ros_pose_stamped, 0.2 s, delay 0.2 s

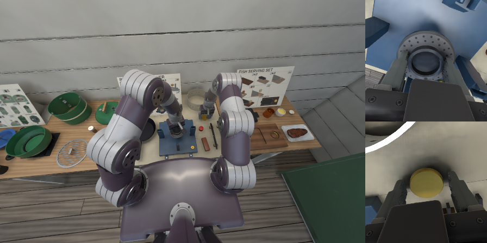R 506 -228 22, 0 0 -100, 1 -100 0, 72. L 365 -4 115, -1 0 -100, 25 -97 0, 59. Base. Camera 12 -8 805, 51 -5 -86, -10 -100 0
right_pose: {position: {x: 0.5055, y: -0.2281, z: 0.0218}, orientation: {x: -1.000, y: -0.005, z: 0.002, w: 0.000}}
right_gripper: {position: 0.0720}
left_pose: {position: {x: 0.3645, y: -0.0038, z: 0.1155}, orientation: {x: 0.992, y: 0.129, z: -0.003, w: 0.002}}
left_gripper: {position: 0.0588}
base: {forward: 0.0000, left: 0.0000, turn_left: 0.000}

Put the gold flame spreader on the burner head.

right_pose: {position: {x: 0.5051, y: -0.2286, z: 0.0204}, orientation: {x: -1.000, y: -0.005, z: 0.001, w: 0.000}}
left_pose: {position: {x: 0.3641, y: -0.0045, z: 0.1072}, orientation: {x: 0.992, y: 0.128, z: -0.002, w: 0.002}}
left_gripper: {position: 0.0485}
